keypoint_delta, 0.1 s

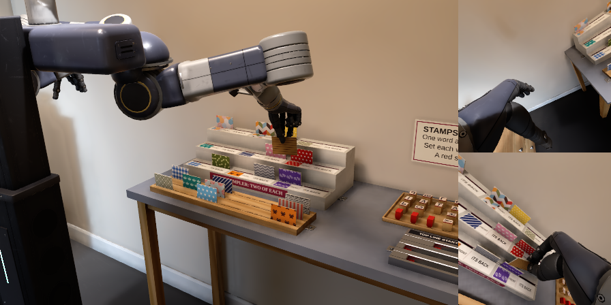R 142 395 1232, 13 99 6, 60 -12 79, 0, tips 14 37 125, 23 50 125, 6 54 125, -10 41 60, -22 40 55. L -537 269 1431, 0 100 0, -48 0 -88, 96, tips 15 12 123, 21 -106 124, 4 -106 125, -13 -107 122, -28 -104 102. Base. Camera 589, -2 33 94, 100 5 0

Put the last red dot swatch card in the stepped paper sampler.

R544487507507500500507500499t502506498i500502500m500498499r500500500l500500500 L500500500
